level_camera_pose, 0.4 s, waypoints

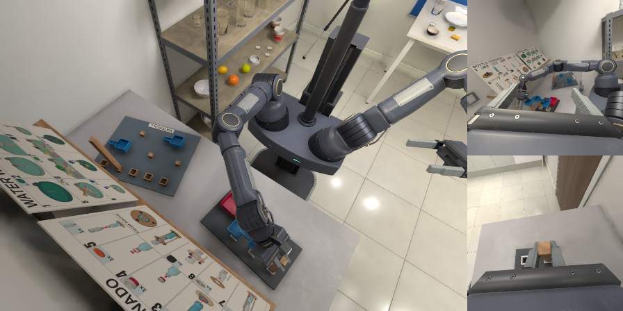R 187 818 105, 51 75 -43, -66 1 -76, 20. L 531 547 342, -99 7 13, 15 39 91, 110. Base. Camera 1021, 3 86 51, 100 -4 0
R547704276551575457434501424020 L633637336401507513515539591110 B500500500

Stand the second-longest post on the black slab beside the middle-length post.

R547711276551575457434501424000
